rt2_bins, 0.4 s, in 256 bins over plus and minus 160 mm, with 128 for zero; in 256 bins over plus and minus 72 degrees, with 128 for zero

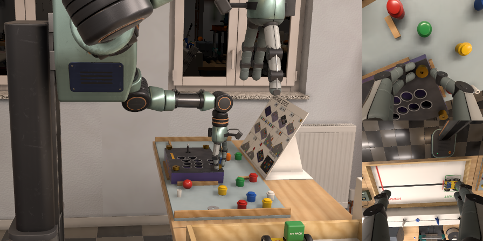R 330 -399 534, 0 0 -100, 0 100 0, 126, tips 0 -75 146, 12 74 147, -12 74 147. L 449 494 82, 0 0 -100, -43 -90 1, 30, tips 0 24 145, 12 -23 147, -12 -23 147. Base. Camera 101 -1175 649, 12 97 -23, 99 -12 2

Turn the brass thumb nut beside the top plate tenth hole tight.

0 128 128 128 128 128 128 0 128 128 128 128 128 128 128 128 128 129 128 128 129 128 215 195 128 128 128 128 128 128 128 128 128 128 128 128
